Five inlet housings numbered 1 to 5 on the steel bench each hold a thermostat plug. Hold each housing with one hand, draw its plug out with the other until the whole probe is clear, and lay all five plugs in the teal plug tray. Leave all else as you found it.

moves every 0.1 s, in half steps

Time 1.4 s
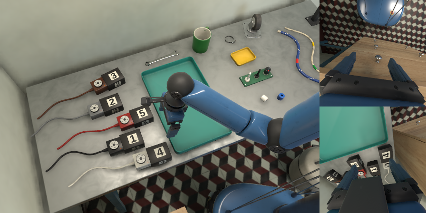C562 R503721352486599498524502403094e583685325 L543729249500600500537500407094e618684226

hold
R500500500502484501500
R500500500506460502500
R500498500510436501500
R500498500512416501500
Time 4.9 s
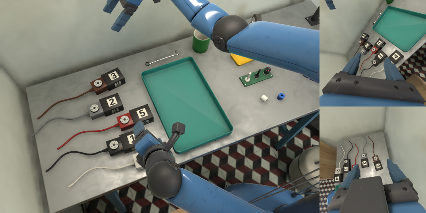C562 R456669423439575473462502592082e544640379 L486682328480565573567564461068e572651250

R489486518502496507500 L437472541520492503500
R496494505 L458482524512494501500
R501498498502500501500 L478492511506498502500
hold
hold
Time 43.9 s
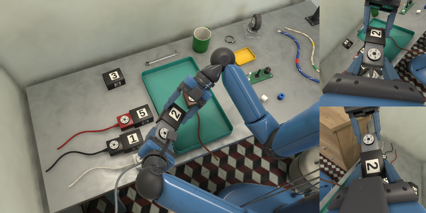C562 R508704351436555446423456546065e591708328 L497702330509565576577544453055e565661253

L461482423
L457480416
L465482430
L485488465
L494492486
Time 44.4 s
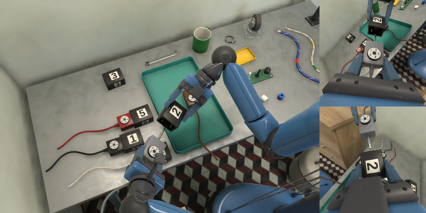C562 R509704353436556448423456547065e591708328 L489699315508565575577544454054e561659246

hold
hold
hold
R491504504499504498500
R478510513498508493500 L501502498
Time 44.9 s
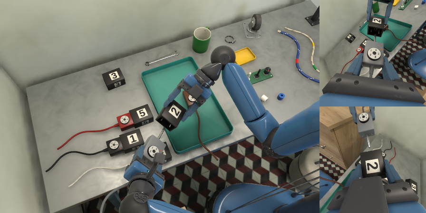C562 R507705354436557449424458549065e591708329 L489699315508566575577544453054e560658246

R456520525497512489500 L501508504498498501500
R436530537494516484500 L501518511493494502500
R423538545493522481500 L501538521486490505500
R418540550493526479500 L500552529481486507500
R415540552491526479500 L500558529481484509500
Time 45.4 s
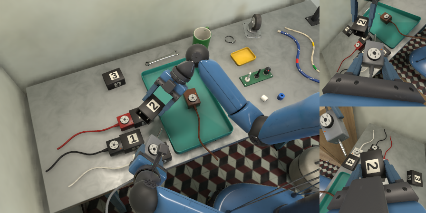C562 R488715365438565456428474565065e580705337 L489709320499574567579542455054e563661249

R414540551493528481500 L501556527481482509500
R414540549493528481500 L501542521485486508500
R416540550493528481500 L501524513492492506500
R416538550495530482500 L501510504
R418540550494530484500
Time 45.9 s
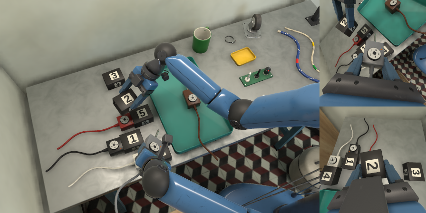C562 R464727379440573467444492583065e563697348 L489717324489579560581542458054e567664254

R420544549494528486500 L500498500500500500500
R426548544495526486500
R443550534497522489500 L502496501
R465550524498516493500
R482554512
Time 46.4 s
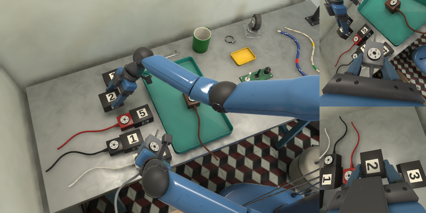C562 R448741388442578475461501592065e547684356 L489717324489580560581542458054e567664254

R495556505
R502546501
R502530501502500501512
R502514501
hold
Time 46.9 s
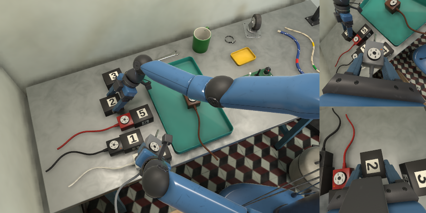C562 R448751388442577475461500592069e544680359 L489717324489580560581542458054e567664254

hold
hold
R500500500
R500498500
R504486501
R510474503500500500490
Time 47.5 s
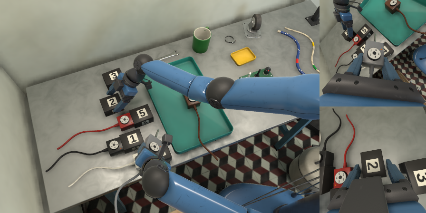C562 R449749389442578475461500592077e545681358 L489717324489580560581542458054e567664254

R518454503
R528442495504496499500
R542438476510488501500
R554440455516482502500
R562446440520476503500
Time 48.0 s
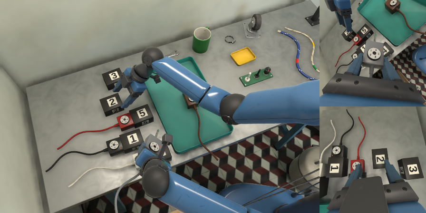C562 R460733382443579478452490587067e556692350 L489717324489580560581542458054e567664254

R565452431522472504500
R566456427524470502500
R566458425524470502500
R566458425524468502500
R566458427522468502500
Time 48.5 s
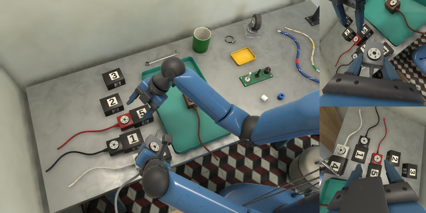C562 R478721363447583482431470566067e571703336 L489717324489579560581542458054e567664254

R566456427522470502500
R566458427523470500500
R563460430521470499500 L501496504
R557464437518472501500 L499494510502498499500
R542474453515478500500 L499488518507494498500
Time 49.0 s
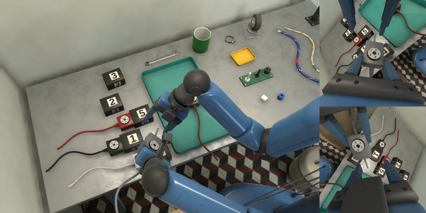C562 R494710344450585485418459539067e582707327 L489716326489579561581542460054e567663255

R524484471509486498500 L501486525509492496500
R512492487 L501488525507494496500
R503498497500498500500 L500492516505496497500
L500494508
hold
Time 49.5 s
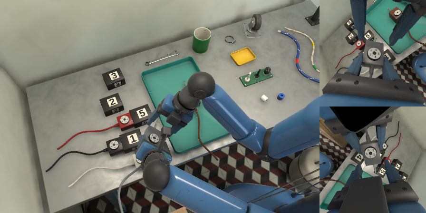C562 R496709342451586485416458535067e583707326 L489714331488576564584542466054e567662256

hold
hold
hold
R496508499
R490520497
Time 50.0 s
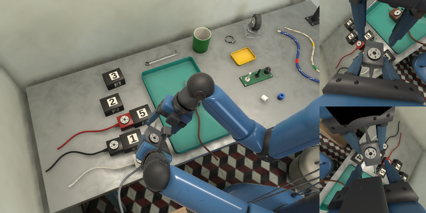C562 R496710342451586485416458535067e583707326 L489714331488576564584542466054e567662256

R483532495
R479540494
R483534493
R488524497
R494512498
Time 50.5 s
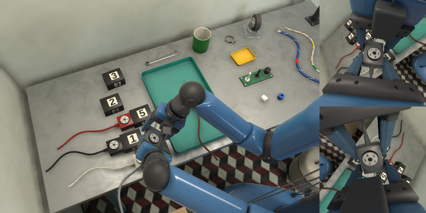C562 R491719341451586485416458535067e585708325 L489714331488576564584542466054e567662256

hold
hold
R502498501500500500460
R502498501500500500460
R500498500500500500460
R500498500500500500460
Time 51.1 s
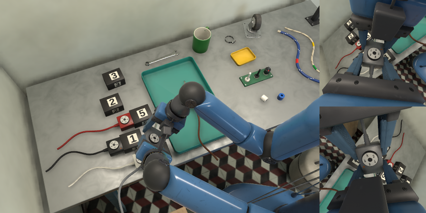C562 R491719341451586485416458535055e585708324 L489714330489576564584542465054e567662256

R500500500500500500490
R501500498500500500490
R502500499500500500490 L500498500500500500513
L500498500
hold
hold
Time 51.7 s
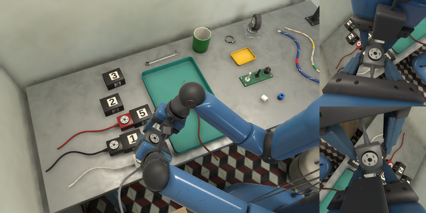C562 R491719340451586486416458535055e585708324 L489714331489576564584542465067e567661256

hold
hold
L501500498
L502492492
R499498502 L504480485
R503502511502496499500 L507466473
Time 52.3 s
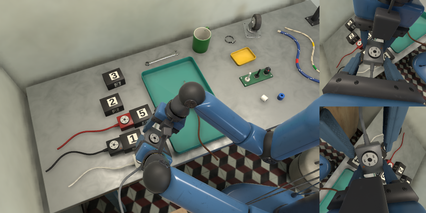C562 R491719341452586486416458534055e585708324 L490711328488576564584542465067e568664255

R510506524505492495500 L510456463500502500500
R517514546511488491500 L516456473503506497500
R523524566516482486500 L522464489505512495500
R528530580519478482500 L526472503508518494500
R530532589520476479500 L531476515513522491500
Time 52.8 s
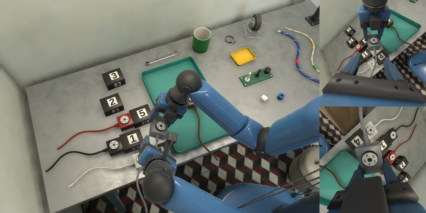C562 R497725357465593491407466514055e581707328 L495701324498573568582541459067e569668251

R530532589518476478500 L530482521513522491500
R530530589518474478500 L526486519510518492500
R532530589518474478500 L519488513509514496500
R532532588516474478500 L512494508505508497500
R531534585515474477500 L508498502502504499500
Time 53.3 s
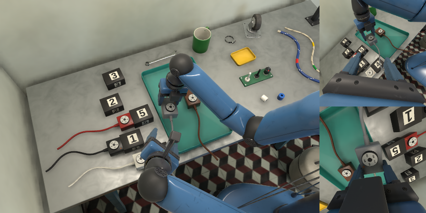C562 R506735382487599500402487486055e575704336 L500698328511567573578540452067e567665252

R527538582512474478500 L504498501
R523544566509480484500
R517550546508486488500
R508558523
R502558507502498499500
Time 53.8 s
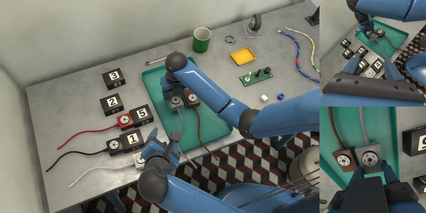C562 R510749395499600505404500472055e571702342 L501698328511567573577541451067e567665252

R501546498
R501532498
R501516498
hold
hold
R501498498500500500510
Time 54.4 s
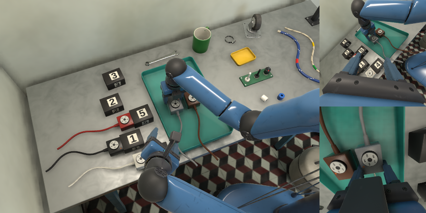C562 R510755395498600505404500472055e572702341 L501698328511567573577541451067e567665252

R500498500500500500507
hold
hold
hold
hold
R501494498
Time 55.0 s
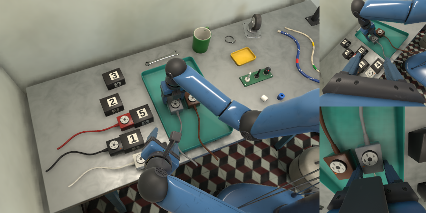C562 R510755395498600505404500472062e572702341 L501698328511567574577541451067e567665252

R501480498
R501464498500502500515
R499448498
R495448495497508503500
R488460491496518507500
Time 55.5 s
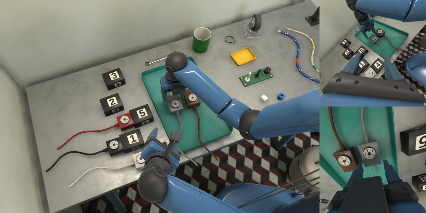C562 R510745394497600505403498475062e572702341 L501698328511567574577541451067e567665252

R484476489494524509500
R479488486491530510500
R477494485491534510500
R477496485491534510500
R477498485491534512500
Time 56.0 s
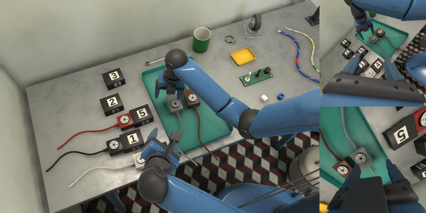C562 R504741391489599500401489504077e571702342 L501698328511567573577541451067e567665252

R477500485489534511500
R478500484489534511500
R478498484487532509500
R477498485487532509500
R477498485487534509500
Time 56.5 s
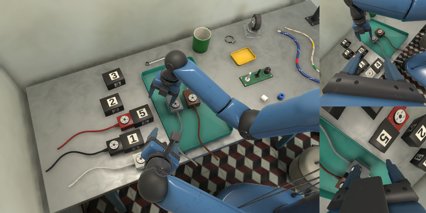C562 R497741386478597494409481537077e571702341 L501698328511567574577541451067e567665252

R478498484485534508500
R478498484485532508500
R478498484483532508500
R477498485483532508500
R477498485483532508500
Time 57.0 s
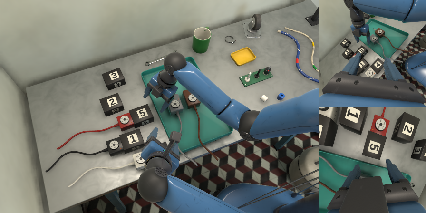C562 R491741382468594489427483566077e571702341 L501698328511567574577541451067e567665252

R478498484481530507500
R478498484481530507500
R477498485482532505500
R479498486480530505500
R479496486482526505500
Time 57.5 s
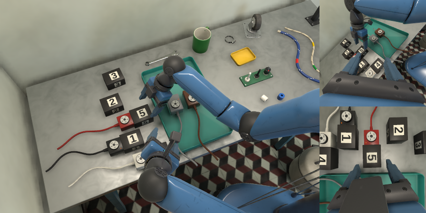C562 R484740378458589483451494587077e571702340 L501698328511567574577541451067e567665252

R484498489486520505500
R491498494489514503500
R497498497494508500500
hold
hold
